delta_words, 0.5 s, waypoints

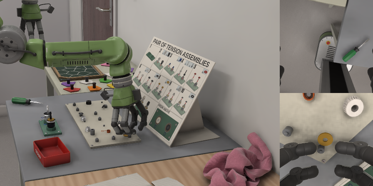R -12 566 1274, 20 97 -13, 54 0 84, 23, tips 18 -20 131, 18 19 131, -18 19 131, -18 -19 130. L -400 386 1689, -1 100 0, 48 0 -88, 126, tips 18 74 147, 18 -74 147, -18 -74 147, -18 74 147. Base. Camera 587, 1 32 95, 100 -2 0

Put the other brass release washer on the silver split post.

R down 10i500500500m500500500r500500500 L right 0 B500500500
